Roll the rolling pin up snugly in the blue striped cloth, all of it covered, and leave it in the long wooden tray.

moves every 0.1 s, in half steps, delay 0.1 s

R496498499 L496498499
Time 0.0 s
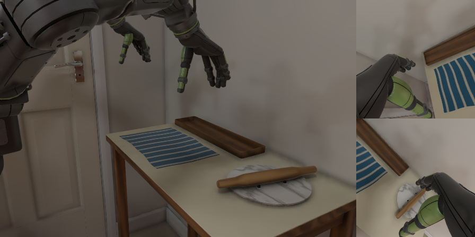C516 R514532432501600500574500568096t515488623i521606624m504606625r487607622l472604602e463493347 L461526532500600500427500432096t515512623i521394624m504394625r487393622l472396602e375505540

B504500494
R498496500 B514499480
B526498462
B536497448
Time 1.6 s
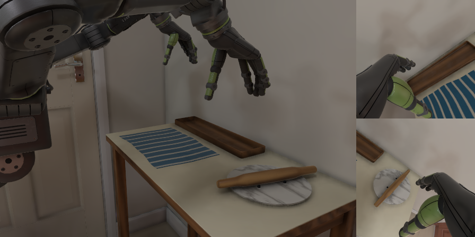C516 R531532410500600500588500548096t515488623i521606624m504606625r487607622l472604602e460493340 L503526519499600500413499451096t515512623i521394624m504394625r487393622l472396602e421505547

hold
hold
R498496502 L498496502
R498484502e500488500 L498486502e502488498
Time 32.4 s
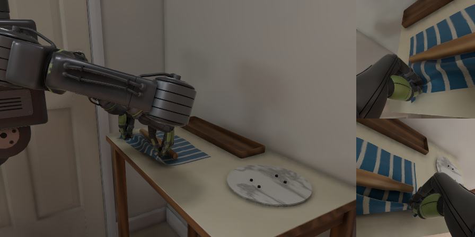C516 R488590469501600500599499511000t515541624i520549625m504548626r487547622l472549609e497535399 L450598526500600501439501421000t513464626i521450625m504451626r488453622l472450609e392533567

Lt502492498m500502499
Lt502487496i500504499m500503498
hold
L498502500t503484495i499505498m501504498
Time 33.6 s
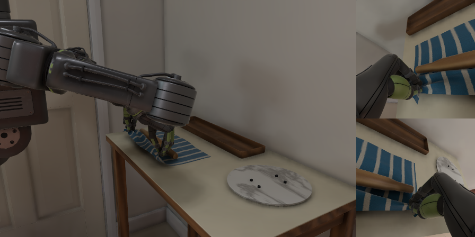C516 R489590469501600500599499511000t515541624i520549625m504548626r487547622l472549609e497535399 L455590529500600501439501421000t513462626i519451625m504452626r488453622l472451609e393528568

hold
hold
hold
R515490508e503486505 L515492508
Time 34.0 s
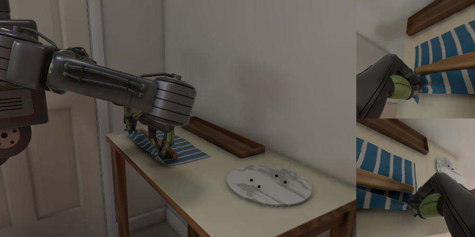C516 R488590469501600500599499511000t515541624i520549625m504548626r487547622l472549609e497535399 L455590529500600501439501421000t513462626i519451625m504452626r488453622l472451609e393528568

R532484519e505480505 L532484519
R541486524e503486507 L541486522
R543494524e503488507 L543492524
R543500524 L543500524
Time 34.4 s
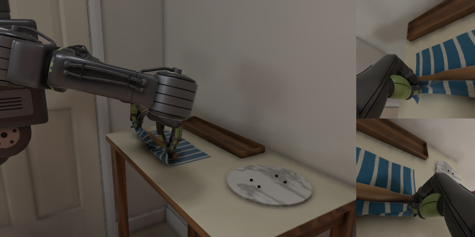C516 R496588474501600500599499511000t515541624i520549625m504548626r487547622l472549609e498532399 L462588533500600501439501421000t513462626i519451625m504452626r488453622l472451609e395526568

R539504522 L541504522
R528506516t502512496i500495498m500498498r500503500l500503500 L530506516t504483494i501506498m501502498r500497500l500497500
R519508511t501504499i501501500m500503499r500507500l500506500 L519506511t503492497i501500499m500498498r500494500l500495500
R513506506t501489500i501513501m500514500r500514501l499519501 L511504506t502507499i501486501m500485499r500486500l500485500
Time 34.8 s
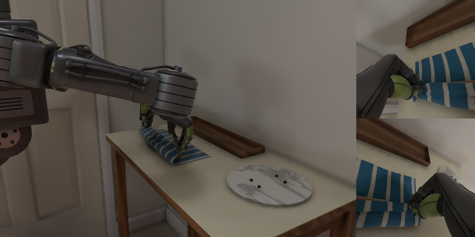C516 R503589478501600500599499511000t515541624i520550625m504549626r487548622l472550609e498531401 L470589538500600501439500421000t513462626i520451625m504451626r488452622l472450609e397526567

R509502505t500487500i500514500m501513500r500511500l499515500 L510502503t502509499i500484501m500485500
R508500503t500486500i500512500m501514500r501507499l500509499 L508500503t502511499i500482500m500486500r500493499l500491500
R506498503t500494500m500506499r500506499l501503499 L508500503t500506500i500493499m500495500r500493500l500495500
R506498503t500499500m500502500 L508498503t500501500i500499499m500499500r500495500
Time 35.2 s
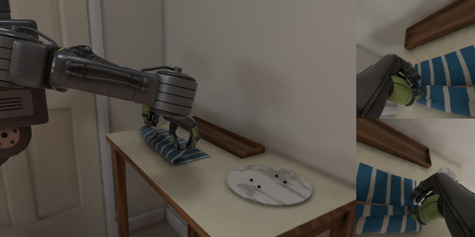C516 R506590479501600500599499511020t515529624i521563626m504564625r488560622l472565609e498532402 L473590539500600501439501421021t515471624i521434626m504435625r488440621l472436609e398526566

R507494505 L508494503m500501500
R507488505 L507486505
R509480505 L507478505
R510470503 L509472505
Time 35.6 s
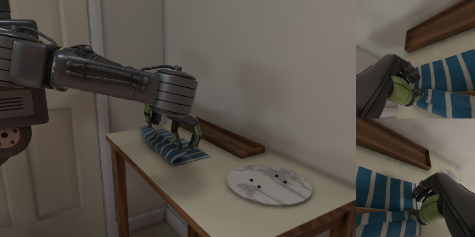C516 R508589481501600500599499511020t515529624i521564626m504564625r487565622l473567609e498531403 L475589540500600501439501421021t515471624i521435625m504435625r488435622l472434609e399526566

R510466503 L509468505
R506478503 L506476501
R502492500
hold
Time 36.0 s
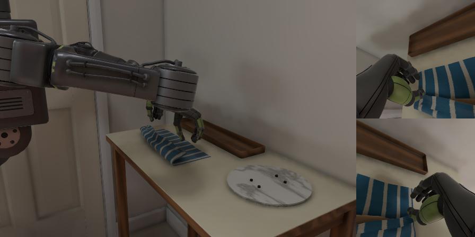C516 R510584482501600500599499511020t515529624i521564626m504564625r487565622l473567609e498529403 L476584541500600501439501421021t515471624i521435625m504435625r488435622l472434609e400523566

hold
hold
hold
hold
